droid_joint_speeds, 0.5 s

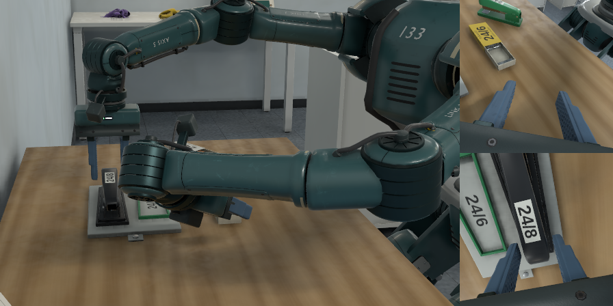R joints 98 9 -112 50 -71 80 -53, 606 -101 55, 1 -2 -100, 100 0 1, 42. L joints 74 40 -79 69 -43 102 -101, 439 157 79, -60 -62 -50, -72 70 0, 52. Torso joints 246. Base. Camera 613 1060 445, -18 -94 -29, -98 19 1

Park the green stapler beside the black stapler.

[0.32, 0.40, 0.09, 0.83, 0.00, 0.10, -0.02, 0.53, 0.00, 0.00, 0.00, 0.00, 0.00, 0.00, 0.00, 0.53, 0.000, 0.000, 0.000, 0.000]
